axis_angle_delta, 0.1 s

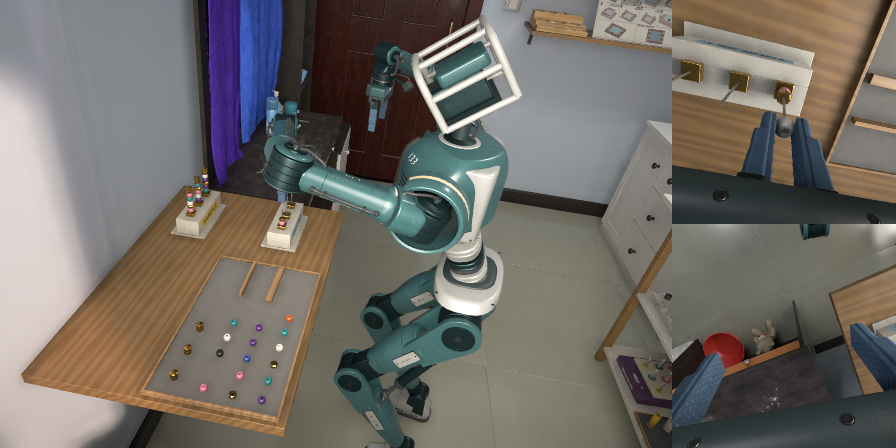R 302 -291 300, 0 0 -100, 0 100 0, 110. L 458 62 166, -1 1 -100, -19 98 1, 15. Base. Camera -13 1121 883, 23 -79 -57, -94 -34 10

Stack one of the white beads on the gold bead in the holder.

right position: 0.0 0.0 0.0
left position: 0.0 0.1 -1.1; gripper: 1.2
base: 0.0 0.0 0.0
